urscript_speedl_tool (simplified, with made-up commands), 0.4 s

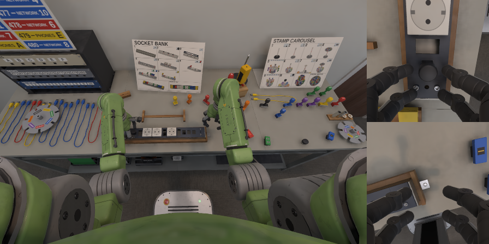R 153 674 371, 0 100 0, 97 0 -26, 39, tips 18 -28 146, 18 27 147, -18 27 147, -18 -28 147. L -280 732 353, 0 100 0, 1 0 -100, 36, tips 18 25 147, 18 -27 146, -18 -22 146, -18 22 146. Base. Camera 799, 0 87 49, 100 0 0

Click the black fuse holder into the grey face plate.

right: speedl(in_tool([0.000, 0.000, 0.000, 0.00, 0.00, 0.00]), a=5)
right: rq_move(177)
right: set_thumb([0.000, 0.000, 0.000])
right: set_index([0.000, 0.000, 0.000])
right: set_middle([0.000, 0.000, 0.000])
right: set_ring([0.000, 0.000, 0.000])
left: speedl(in_tool([0.002, 0.000, -0.007, 0.00, 0.00, 0.00]), a=5)
left: rq_move(191)
left: set_thumb([0.000, 0.000, 0.000])
left: set_index([0.000, 0.004, 0.000])
left: set_middle([0.000, 0.000, 0.000])
left: set_ring([0.000, 0.002, 0.000])
set_base([0.000, 0.000, 0.000])
